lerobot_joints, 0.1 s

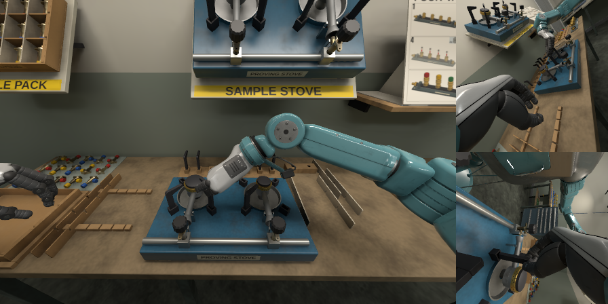R joints 99 29 -75 103 111 -55 -82, 491 48 153, 44 48 -76, -73 68 1, 4, tips 16 36 124, 20 55 126, 4 55 125. L joints 125 105 -90 117 124 -67 -36, 409 385 182, 17 -20 -97, -65 72 -26, 22, tips 15 -28 124, 21 -65 125, 5 -65 125. Torso joints 184. Base. Head 0 33. Camera 212 0 437, 84 0 -54, 0 -100 0
{"right_j1.pos": 99.3, "right_j2.pos": 28.6, "right_j3.pos": -74.8, "right_j4.pos": 102.8, "right_j5.pos": 111.0, "right_j6.pos": -54.7, "right_j7.pos": -81.9, "right_grip.pos": 4, "right_thumb_x.pos": 15.6, "right_thumb_y.pos": 36.3, "right_thumb_z.pos": 124.1, "right_index_x.pos": 20.4, "right_index_y.pos": 54.9, "right_index_z.pos": 125.8, "right_middle_x.pos": 4.1, "right_middle_y.pos": 55.0, "right_middle_z.pos": 125.4, "left_j1.pos": 124.6, "left_j2.pos": 105.0, "left_j3.pos": -89.5, "left_j4.pos": 117.2, "left_j5.pos": 124.4, "left_j6.pos": -67.1, "left_j7.pos": -35.6, "left_grip.pos": 23, "left_thumb_x.pos": 14.9, "left_thumb_y.pos": -28.4, "left_thumb_z.pos": 124.3, "left_index_x.pos": 21.5, "left_index_y.pos": -65.3, "left_index_z.pos": 125.2, "left_middle_x.pos": 4.7, "left_middle_y.pos": -64.8, "left_middle_z.pos": 124.7, "t1.pos": 184.5, "forward.pos": 0.0, "left.pos": 0.0, "turn_left.pos": 0.0, "pan.pos": 0.0, "tilt.pos": 32.7}

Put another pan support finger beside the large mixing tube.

{"right_j1.pos": 98.6, "right_j2.pos": 28.7, "right_j3.pos": -75.1, "right_j4.pos": 103.0, "right_j5.pos": 110.4, "right_j6.pos": -54.4, "right_j7.pos": -82.2, "right_grip.pos": 0, "right_thumb_x.pos": 17.2, "right_thumb_y.pos": 45.4, "right_thumb_z.pos": 121.2, "right_index_x.pos": 20.0, "right_index_y.pos": 46.8, "right_index_z.pos": 122.9, "right_middle_x.pos": 4.2, "right_middle_y.pos": 52.3, "right_middle_z.pos": 124.2, "left_j1.pos": 124.6, "left_j2.pos": 105.1, "left_j3.pos": -89.5, "left_j4.pos": 117.2, "left_j5.pos": 124.4, "left_j6.pos": -67.1, "left_j7.pos": -35.6, "left_grip.pos": 23, "left_thumb_x.pos": 15.0, "left_thumb_y.pos": -28.1, "left_thumb_z.pos": 124.2, "left_index_x.pos": 21.5, "left_index_y.pos": -65.4, "left_index_z.pos": 125.2, "left_middle_x.pos": 4.8, "left_middle_y.pos": -64.9, "left_middle_z.pos": 124.7, "t1.pos": 184.5, "forward.pos": 0.0, "left.pos": -0.1, "turn_left.pos": 0.0, "pan.pos": -0.1, "tilt.pos": 32.8}
